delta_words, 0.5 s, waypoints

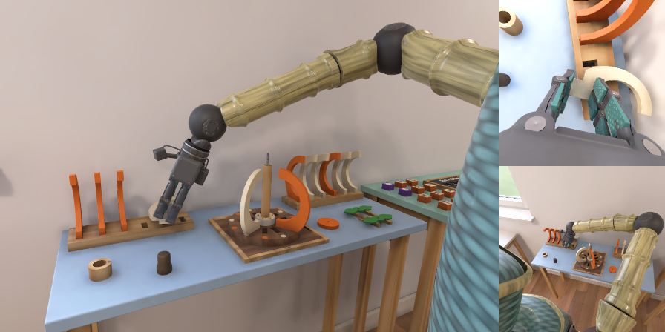R -188 283 688, -41 91 -3, -6 0 100, 35. Camera 348, 1 24 97, 100 -3 0

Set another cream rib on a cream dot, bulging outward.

R up 40 near 80 cw 21 tipright 1 close 35
